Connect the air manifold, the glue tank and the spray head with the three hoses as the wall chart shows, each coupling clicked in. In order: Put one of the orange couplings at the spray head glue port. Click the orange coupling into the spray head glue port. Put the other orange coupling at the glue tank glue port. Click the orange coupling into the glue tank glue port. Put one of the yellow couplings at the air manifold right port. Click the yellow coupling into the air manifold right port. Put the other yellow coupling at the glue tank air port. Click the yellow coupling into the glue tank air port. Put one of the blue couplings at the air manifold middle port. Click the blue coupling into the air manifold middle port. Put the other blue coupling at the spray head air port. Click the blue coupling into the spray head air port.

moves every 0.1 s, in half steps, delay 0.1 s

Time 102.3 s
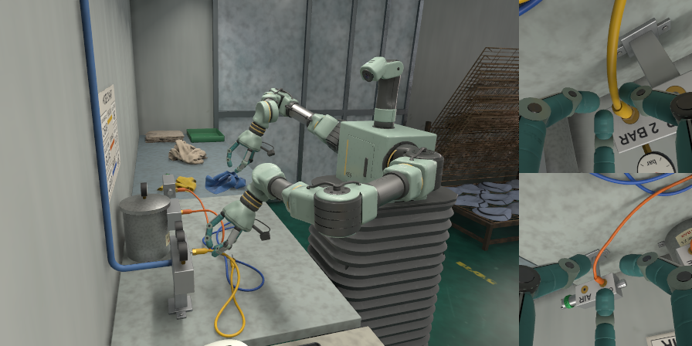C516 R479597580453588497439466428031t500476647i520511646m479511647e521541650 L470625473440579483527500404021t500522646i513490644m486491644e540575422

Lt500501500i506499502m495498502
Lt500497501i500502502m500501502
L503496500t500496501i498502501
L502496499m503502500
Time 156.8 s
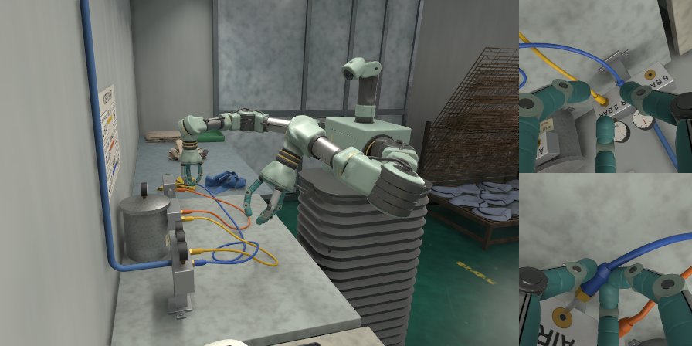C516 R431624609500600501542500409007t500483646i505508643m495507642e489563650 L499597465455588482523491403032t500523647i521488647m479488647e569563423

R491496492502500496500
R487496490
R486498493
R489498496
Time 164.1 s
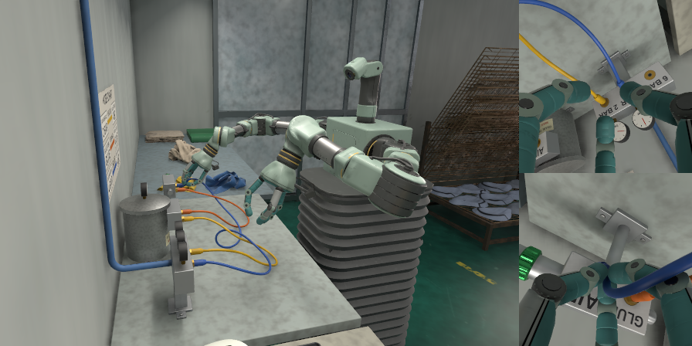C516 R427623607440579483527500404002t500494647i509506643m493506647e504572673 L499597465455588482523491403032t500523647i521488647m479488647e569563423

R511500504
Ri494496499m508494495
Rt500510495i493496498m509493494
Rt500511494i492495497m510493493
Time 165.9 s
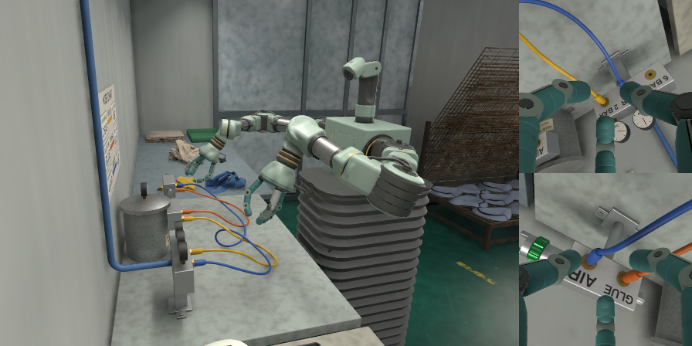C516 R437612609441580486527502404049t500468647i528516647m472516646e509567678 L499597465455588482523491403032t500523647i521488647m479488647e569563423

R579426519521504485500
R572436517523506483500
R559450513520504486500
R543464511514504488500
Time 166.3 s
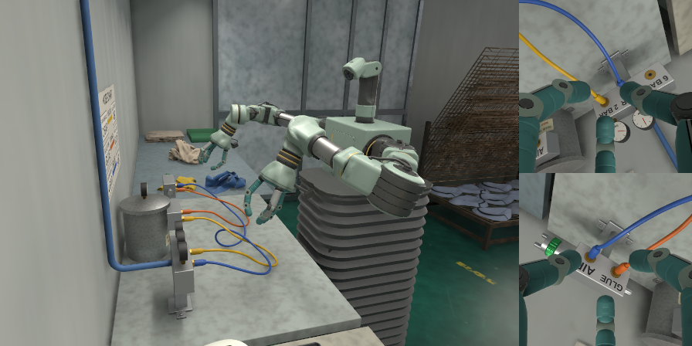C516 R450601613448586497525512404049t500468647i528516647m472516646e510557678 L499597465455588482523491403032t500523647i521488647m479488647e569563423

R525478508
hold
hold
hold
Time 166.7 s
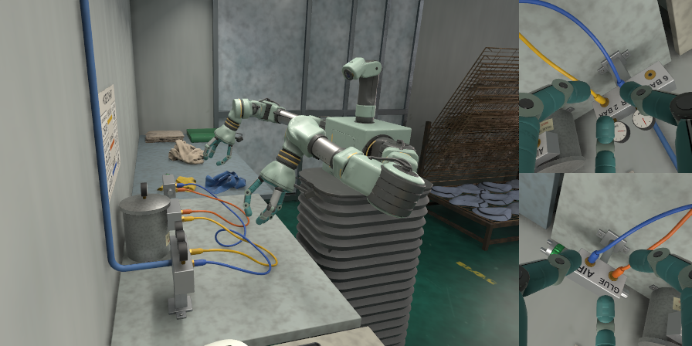C516 R453598614451587500524514404049t500468647i528516647m472516646e510555678 L499597465455588482523491403032t500523647i521488647m479488647e569563423

hold
hold
R504496499
R503496497
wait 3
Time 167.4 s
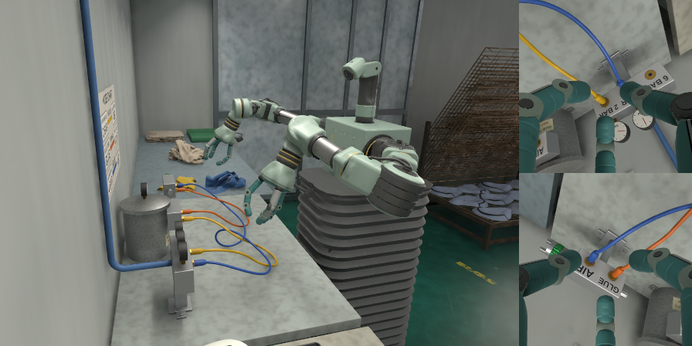C516 R453598613451587500524514404049t500468647i528516647m472516646e510555677 L499597465455588482523491403032t500523647i521488647m479488647e569563423

hold
hold
hold
hold
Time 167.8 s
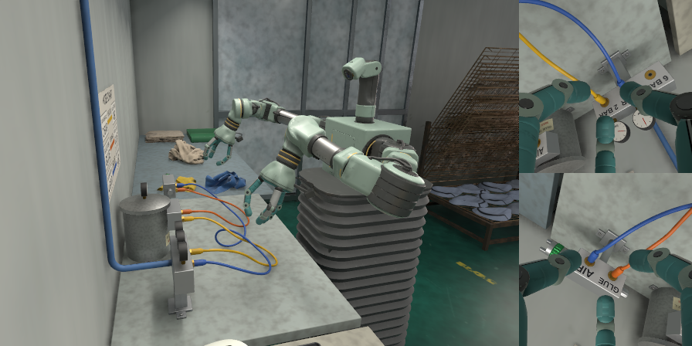C516 R453598613451587500524514404049t500468647i528516647m472516646e510555677 L499597465455588482523491403032t500523647i521488647m479488647e569563423

hold
hold
hold
hold
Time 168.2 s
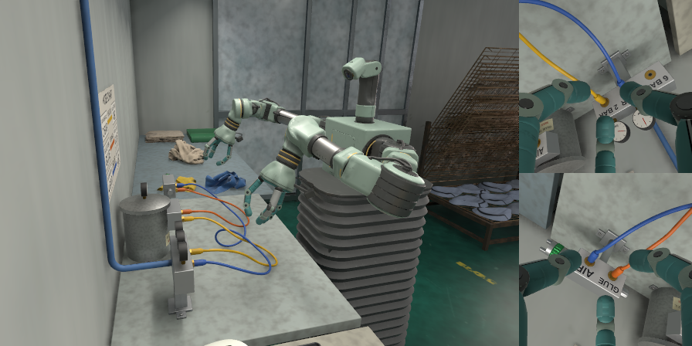C516 R453598613451587500524514404049t500468647i528516647m472516646e510555677 L499597465455588482523491403032t500523647i521488647m479488647e569563423

done
